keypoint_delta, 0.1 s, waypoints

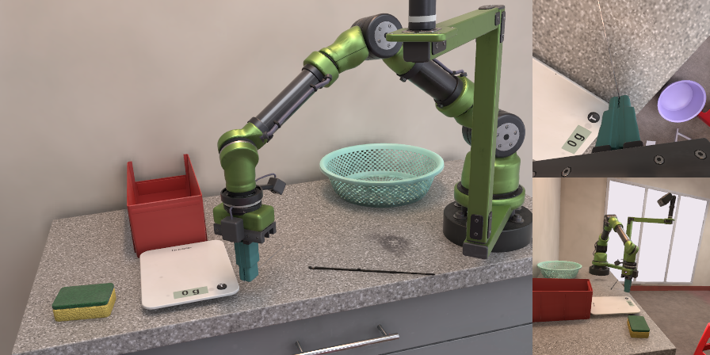R -66 492 886, 0 100 0, 86 0 -51, 1. Camera 540, -2 34 94, 100 7 0

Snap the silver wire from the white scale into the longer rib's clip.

R526500514499501506499501492
